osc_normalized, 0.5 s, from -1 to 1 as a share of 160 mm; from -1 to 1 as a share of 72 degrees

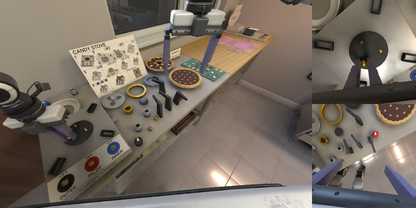R 490 -135 282, 0 0 -100, 0 -100 0, 128. L 347 333 85, 0 0 -100, 16 -99 0, 19. Base. Camera 148 -6 493, 65 -5 -76, -7 -100 0

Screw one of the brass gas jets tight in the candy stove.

[0.000, 0.000, 0.000, 0.000, 0.000, 0.000, -1.00, 0.000, 0.000, 0.000, 0.000, 0.000, 0.000, 0.53, 0.000, 0.000, 0.000]
